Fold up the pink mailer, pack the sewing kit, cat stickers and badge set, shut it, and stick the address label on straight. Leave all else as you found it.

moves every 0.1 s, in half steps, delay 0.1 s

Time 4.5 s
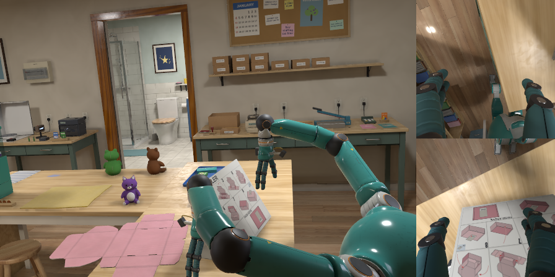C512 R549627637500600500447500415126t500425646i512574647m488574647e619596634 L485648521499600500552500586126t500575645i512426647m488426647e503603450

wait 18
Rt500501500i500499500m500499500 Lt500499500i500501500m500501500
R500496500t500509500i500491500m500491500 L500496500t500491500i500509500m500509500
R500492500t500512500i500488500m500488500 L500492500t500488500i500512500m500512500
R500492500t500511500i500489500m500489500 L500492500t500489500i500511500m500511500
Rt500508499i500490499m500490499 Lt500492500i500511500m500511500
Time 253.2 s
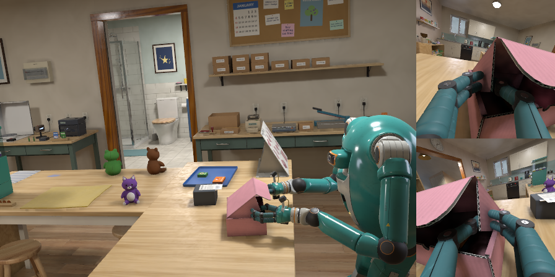C512 R536657683404497472472514595013t500486646i512514646m488516647e652672742 L533657628407498536536485592012t500515646i512487646m488485647e635666550

Ri500503500m500510499 Li500496501m500490500
R503498501m500502501 L502498499m500496500
R520488499i500498500m500495501e515504499 L520488499m500503500e517504498
R539480497m500493501e532506497 L539480497m500505501e537510501
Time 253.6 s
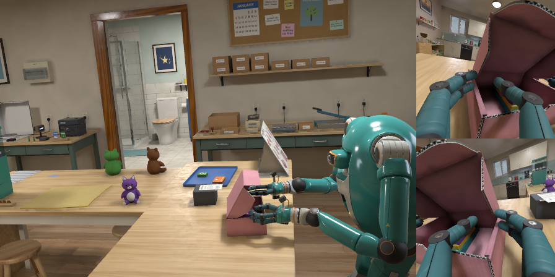C512 R536657683404497472472514595033t500477645i512524646m488530646e652672742 L533657628407498536536485592031t500523645i512478647m488472646e636666550

R560484498 L562484497m500505501e567518507
R569492498 L570492495e585520516
R548500497 L546498498e562514515
L515498499
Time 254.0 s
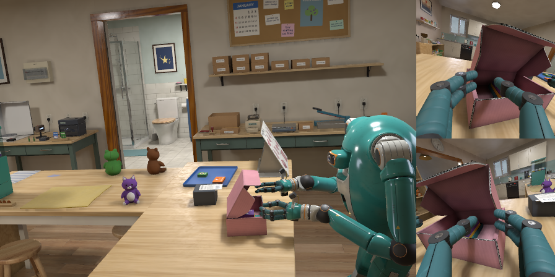C512 R548654683404498472472514595029t500477645i512522646m488523647e662673742 L545655628407499536536485592029t500523645i512478647m488477647e648669551

hold
hold
hold
hold
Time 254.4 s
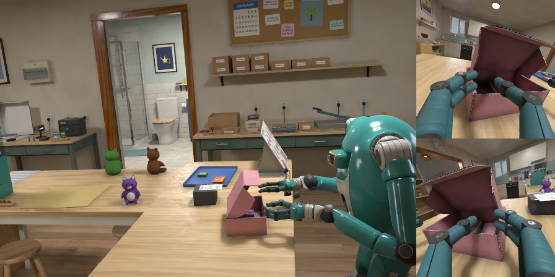C512 R550654682404498472472514595029t500477645i512522646m488523647e664673742 L547655627407498536536485592029t500523645i512478647m488477647e651669552

L501500502
R502500499 L501500502
R502500499
hold
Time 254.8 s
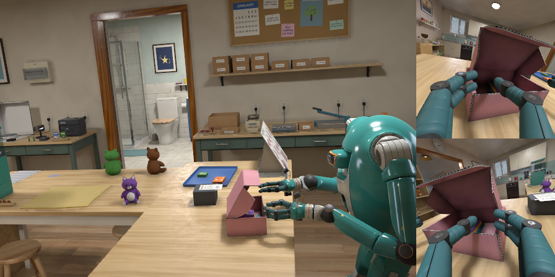C512 R550654682404497472472514595029t500477645i512522646m488523647e664673742 L547654628407498536536485592029t500523645i512478647m488477647e651669552

hold
R498500505504498495500t500498500i500502500m500502500 L499488480491512496500t500504500i500496500m500496500e475466445
R499500512511496492500 L497478461481524490500t500512500i500488500m500488500e454426395
R499500514513494491500 L496472454477528487500e447400383
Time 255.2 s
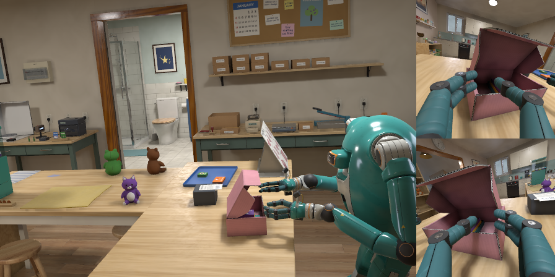C512 R550654683404500471472513595031t500476645i512523646m488524647e663673744 L547653625409502542541489590032t500525645i512476647m488476647e650667548

R499498516513494491500 L495472457477528487500e450384393
R499498516513496491500 L496472462477528487500
R499498516516496492500 L495470464477528487500
R499502514513494491500 L491468471479528486500
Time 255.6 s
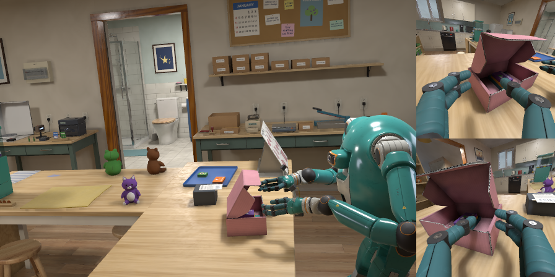C512 R550654686406509469469505595033t500475645i512524646m488525647e657666755 L546647616421519558559499581052t500535645i512466647m488466647e638642524

R499500514513494491500 L491466480480528488500
R498500513511496492500 L492468489481524490500
R498498510510496493500 L491472496484518491500
R499498507508496494500 L491474500486516491500
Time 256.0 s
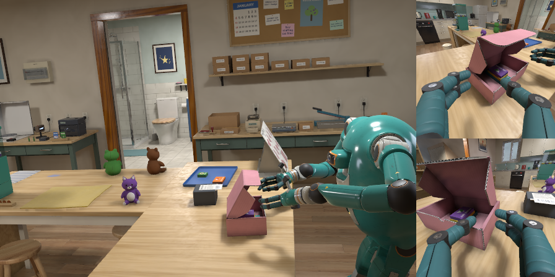C512 R550654689408518467466498594033t500475645i512524646m488525647e652659764 L545640613435534568573504568052t500535645i512466647m488466647e627607515

R498500505507498496500 L494478501487514493500
R497500504505498497500 L494482501491510496500e483442511
R497500504505498497500 L495484503494508497500e484456513
R499500503505498497500 L496486505494510497500e486456512
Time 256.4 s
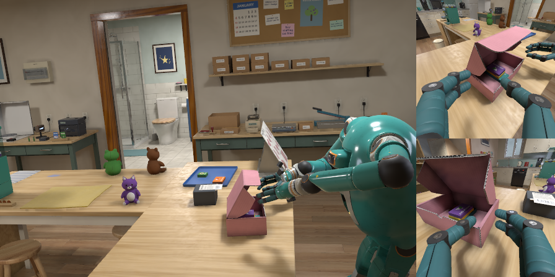C512 R549654691409523466464494593033t500475645i512524646m488525647e649655767 L544636613443542570579506561052t500535645i512466647m488466647e622588517

R498500501 L495484503493508495500e487456514
R496498502504498498500 L496484505493508495500e488464511
R496496502505498497500 L493480504492508498500e488470511
R497504504508498494500 L490482507490512494500e485480510
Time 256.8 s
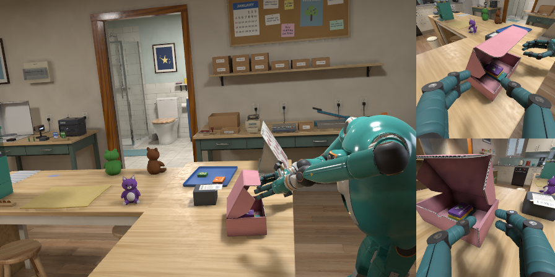C512 R549654691410525465462492592033t500475645i512524646m488525647e647652769 L543633614449548571583506556052t500535645i512466647m488466647e619579519

R496500502508498494500 L488470511486518491500e482488509
R495500503510496493500 L491466516484522491500
R494498501511494492500 L490462519481526490500
R492496502513494491500 L486460521480528488500
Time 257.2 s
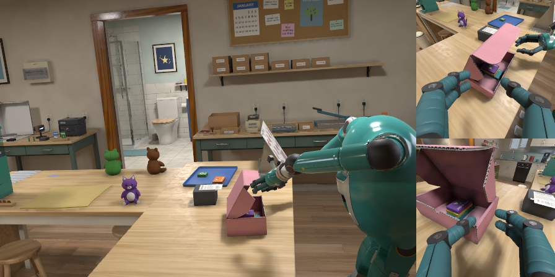C512 R548654692412532466460487591033t500475645i512524646m488525647e643648772 L541627617462558572590506543052t500535645i512466647m488466647e615576522

R492500502513496491500e466460513 L484466526479528486500
R492500502513496491500e467462511 L484472538480526488500
R491500500513494491500 L482478559481522490500
R491502500513494491500 L479488577484520491500
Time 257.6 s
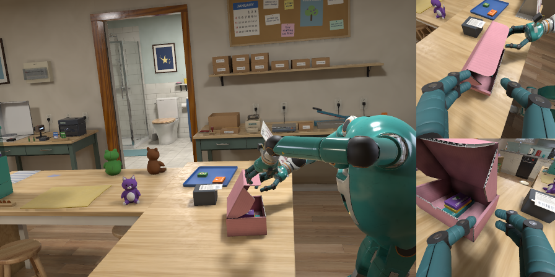C512 R546654692415541466456481588033t500475645i512524646m488525647e636640774 L538620624482571568597502524052t500535645i512466647m488466647e603576529

R491498500513496491500 L480498585486518494500
R491498500515494490500 L481506589486516494500e429494585
R491498500515494490500 L482508586487514493500e437492590
R491498500513494491500 L483508588487514493500e442496596
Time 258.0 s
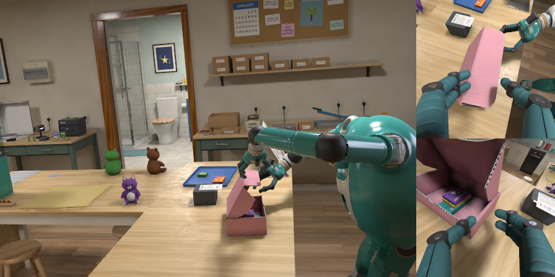C512 R544654692420550468451475584033t500475645i512524646m488525647e629634775 L533620642495579561599498511052t500535645i512466647m488466647e586575546

R491498500513496491500 L483508588487516493500e450500601
R491500500513496491500 L483510588487516493500e456502609
R491500500513494491500 L481510587488516495500
R492498502511496492500 L485506574491512496500
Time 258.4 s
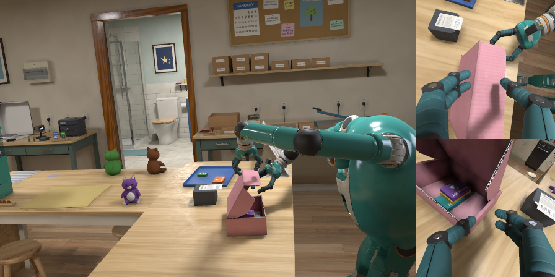C512 R543654692424557470447471580033t500475645i512524646m488525647e623628774 L530622658506584554600493500052t500535645i512466647m488466647e574575569

R496500500506498494500 L495504541495506498500
L498500510
hold
hold
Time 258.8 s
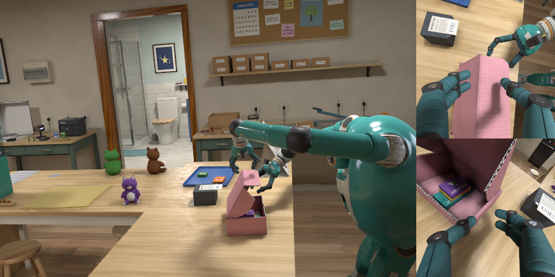C512 R541654692427562472444469577033t500475645i512524646m488525647e620625774 L529623668511586549599491495052t500535645i512466647m488466647e571576582

hold
hold
L497500499
L497500499
R499500503
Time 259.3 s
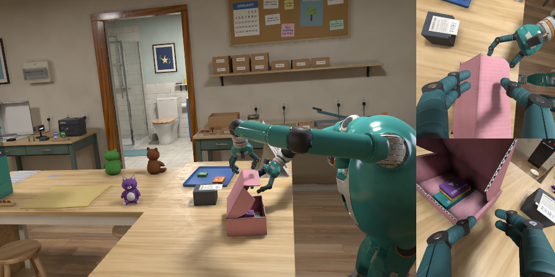C512 R541654692427562472444469577033t500475645i512524646m488525647e620625774 L528623668510586550599491495052t500535645i512466647m488466647e571576582

R499500503
hold
L500502500
R502508499 L502510504
R502516499 L505520509499500498500
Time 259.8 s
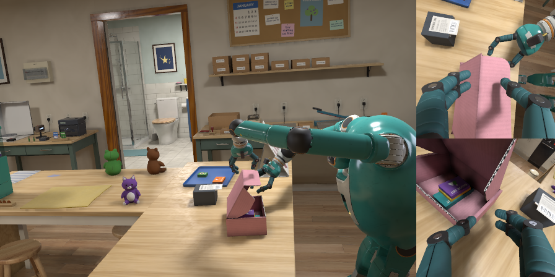C512 R541654692427562472444469577033t500475645i512524646m488525647e620625774 L528623668510586550599491495052t500535645i512466647m488466647e571576582

R502520499 L506524511498500501500
R500520500 L507522510500500504500
R500516500 L509522504501500515500
Rt500498501 L510522502501500527500
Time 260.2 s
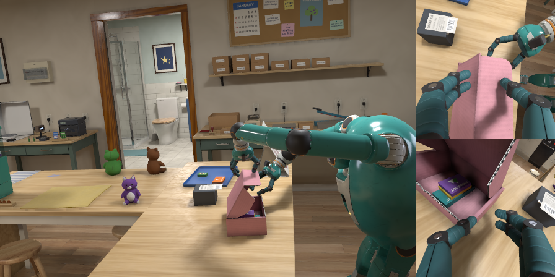C512 R542657692426561471444469577032t500476645i512524646m488525647e621627773 L529627670509586549600492495052t500535645i512466647m488466647e570578582

L511524499502500533500e512478462
R498512505t500496502 L516526501503500535500
Rt500495502 L520528499503500535500
Rt500494502 L520532499502500533500
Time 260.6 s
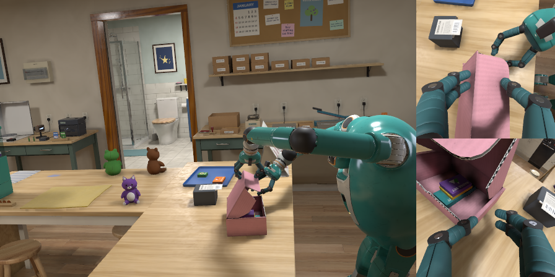C512 R542657692426561471444470577030t500477644i512524646m488525647e621627773 L532632670489586550599515495053t500535645i512466647m488465647e573574575

L515532499502500533500
Rt500493502 L511536499500500534500t500500501
L509544500502500533500
Rt500492502 L504546500502500529500
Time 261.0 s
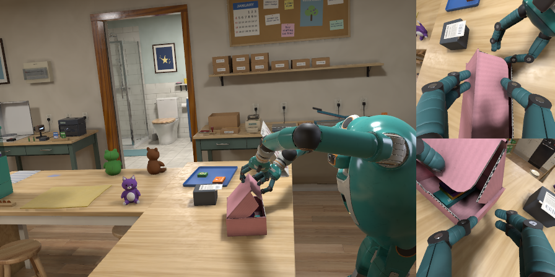C512 R542657692426561471444470577031t500477645i512524646m488525647e622627774 L535639670468580551592540495053t500536645i512466647m488465647e574571572

L500532500501500520500
L496514502
Rt500492502
Rt500491503
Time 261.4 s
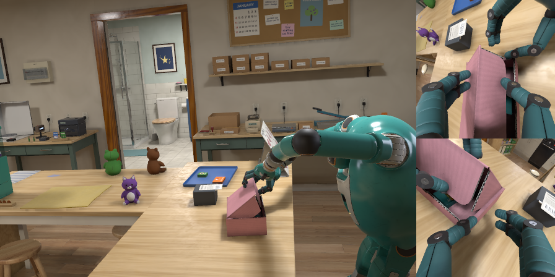C512 R542657692426561471444470577031t500476645i512524646m488525647e622627774 L536645670457574552585552495053t500536646i512466647m488465647e573576571

Rt500496502i500498500m500497500 L496502500m500501500
Rt500502501i500496500m500494500 L496516500499500498500t500500499e497504504
Rt500504500i500496500 L498534501500500496500e494514506
Rt500504500i500496500m500495499 L500542500500500491500e495518507
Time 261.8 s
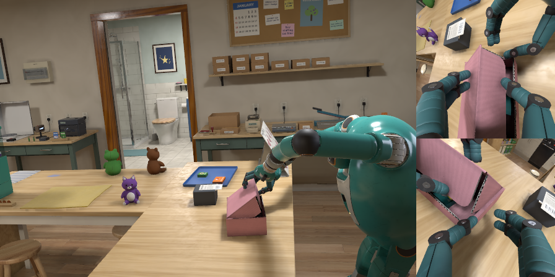C512 R542657692426561471444470577029t500477645i512523646m488523647e622627774 L536647670458574552585552495054t500536646i512466647m488465647e573576571

Rt500501500i500499500m500499499 L504542500499500485500
Rt500503499i500497499m500497499 L509528500497500477500t500497500i500502500m500503500
Rt500505499i500495499m500494499 L513518500498498470500t500493500i500505499m500505500
Rt500506498i500494498m500493498 L515504503497498465500t500493499
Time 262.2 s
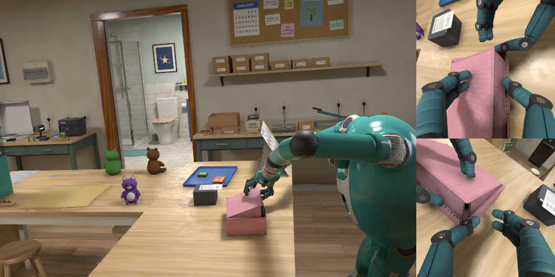C512 R542659693427562472444470577019t500482644i512519646m488518646e622628773 L539654670468580551591540495055t500537645i512466647m488462647e572578573

Ri500495499 L521502505497500465500t500501500i500498500m500504500
R504486512501498502500t500497502i500501501m500503501 L518508504498500467500t500503500m500505499
R510474527503498505500e516468526 L513520502498500470500e492526506
R513478534508492511500e528470532 L507530501500502482500m500507499e495524507
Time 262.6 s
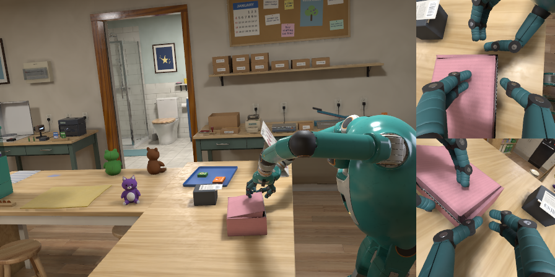C512 R542657693427562472444469577010t500486643i512514645m488513645e622627774 L542655670485585550598520495053t500534645i512467647m488461647e572578575

R517490527513486520500m500502501e541484530 L507534501501502497500
R520498525516482526500t500499500 L504526500m500506500
R521504523517482527500 L504514498
R522504525517482527500 L502494487
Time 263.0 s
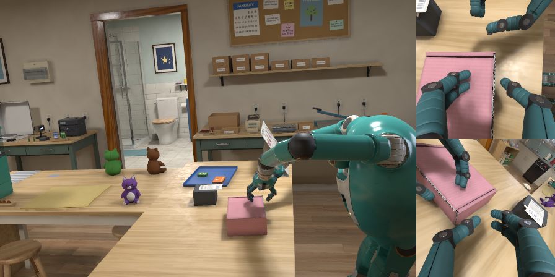C512 R546654700421552469443452567018t500482645i512517646m488517647e630622781 L543659671489585551599516494053t500536645i512466647m488464646e571580576

R519502524516482526500 L499468473m500506501
R519502524517480527500 L496442466
R521504523517482527500 L498436467m500499501
R517506520520486525500 L499458478m500497500
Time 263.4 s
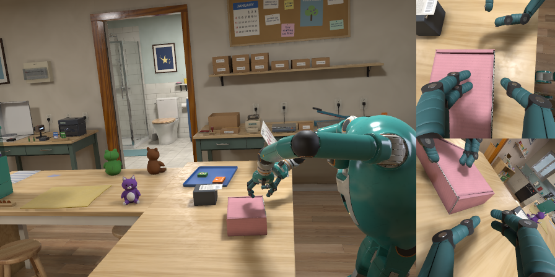C512 R550654705416540463446433551018t500482645i512517646m488517647e642621786 L543651665490586550599515494051t500536645i512466647m488469647e573577570

R512508514522490525500
R506510511524496524500 Lm500498500
R505510509526500523500e518524495
R506510506527500524500e515526494 L500500500m500499500
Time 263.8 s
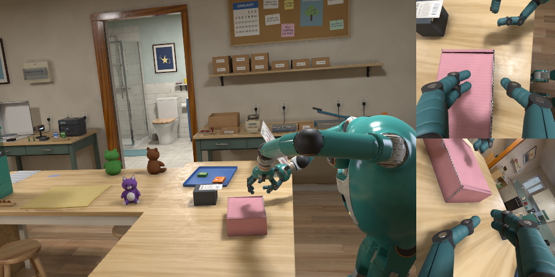C512 R553656708412530464457417535018t500482645i512517646m488517647e650624787 L543647663491586550599514494052t500536645i512466647m488467647e575575567

R506512506527500524500
R504514507527500524500
R501508506527500524500
R501510506528502524500
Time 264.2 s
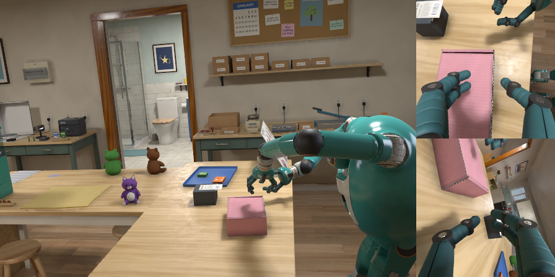C512 R554658709407520468474405517018t500482645i512517646m488517647e653630785 L543647663491586550599514494053t500536645i512466647m488466647e575575567

R497510506526502523500
R471510518518500517500
R439510534509500509500
R416508542504500503500e460496494
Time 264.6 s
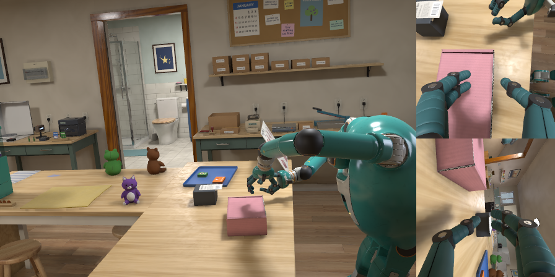C512 R549659712405511471488401501018t500482645i512517646m488517647e656636782 L543647663491586550599514494053t500536645i512466647m488466647e575575567

R408506544e451494492
R405504543e449500489
R405508543e449506484
R406504545
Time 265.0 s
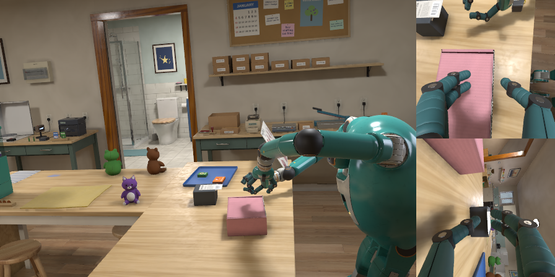C512 R529661722405511472488401500018t500482645i512517646m488517647e646637780 L543648663491586550599514494053t500536645i512466647m488466647e575575567

R408502544
R436504529
R476502510
hold
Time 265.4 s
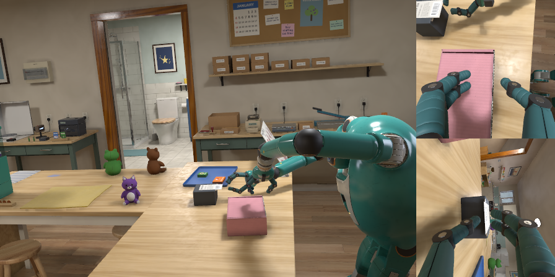C512 R513661729405511471488401500018t500482645i512517646m488517647e636640775 L543647663491586550599514494053t500536645i512466647m488466647e575575567

hold
hold
hold
R474504502
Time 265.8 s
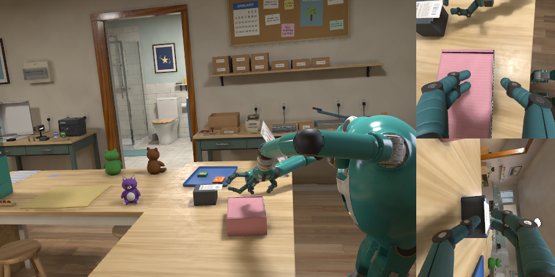C512 R513661729405511472488401500018t500482645i512517646m488517647e636639775 L543647663491586550599514494053t500536645i512466647m488466647e575575567

R451506506
R446506506
R457504505
R474500502
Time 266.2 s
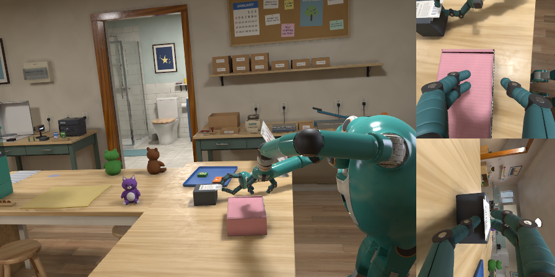C512 R504662730405511472488401500018t500482645i512517646m488517647e630642771 L543647663491586550599514494053t500536645i512466647m488466647e575575567

hold
hold
hold
Rt500504500i500497500m500496500
Rt500505500i500496500m500495500
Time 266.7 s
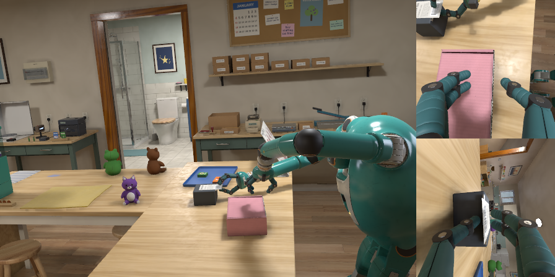C512 R502662730405511472488401500018t500482645i512517646m488517647e628642769 L543647663491586550599514494053t500536645i512466647m488466647e575575567

Ri500496500m500495500
Rt500505500i500496500m500495500
Rt500505500i500496500m500495500
Rt500505500i500496500m500495500
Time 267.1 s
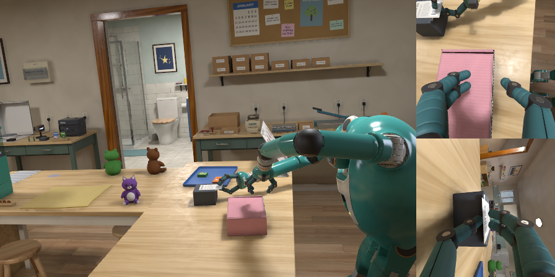C512 R502662730405511472488401500007t500488645i512512646m488511647e628642769 L543647663491586550599514494053t500536645i512466647m488466647e575575567

Rt500505500i500496500m500495500
Rt500505500i500496500m500495500
R500498500i500496500m500499500
R504484500t500501499i500499500m500498499
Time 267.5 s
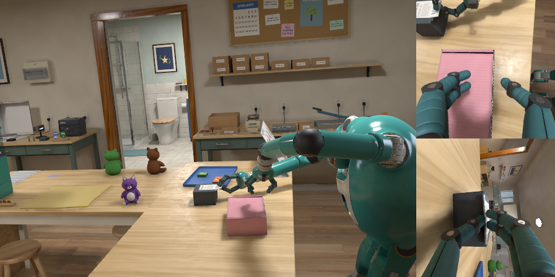C512 R502662730405511472488401500000t500492646i512508646m488508647e628642769 L543647663491586550599514494053t500536645i512466647m488466647e575575567

R509468500t500511494i500493496m500490495
R517456498t500521487i500484491m500482491
R528446497t500528482i500478488m500478488
R541440496t500526483i500480489e515426546
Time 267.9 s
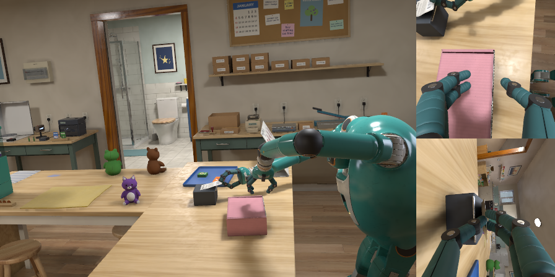C512 R505655730405511472488401500000t500494645i512507646m488506646e628635773 L543647663491586550599514494053t500536645i512466647m488466647e575575567

R545440495
R529462496m500478488
Rt500525484
hold
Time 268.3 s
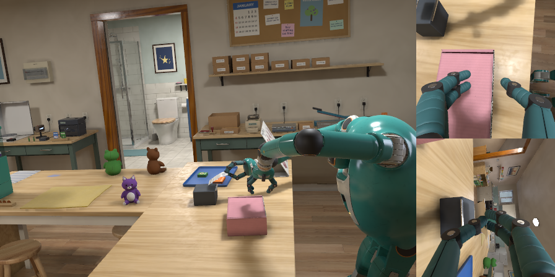C512 R512645729405511472488401500000t500495644i512507646m488506646e631622781 L543647663491586550599514494053t500536645i512466647m488466647e575575567

hold
hold
hold
R534492475499500498500 L491496487496512505500t500492500i500509500m500509500
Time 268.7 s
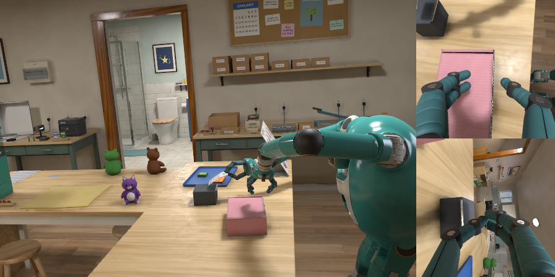C512 R512645729405511472488401500000t500495644i512507646m488506646e631622781 L543647663491586550599514494053t500536645i512466647m488466647e575575567

R569484450 L481492476490526507500t500488500i500512500m500512500
R583482438501500497500e521466518 L478488471489534508500t500488500i500512500m500512500
R582484436500498496500 L481490472488534507500t500488500i500512500m500512500
R574482431500498496500 L479490473489534508500t500498499i500502499m500502499
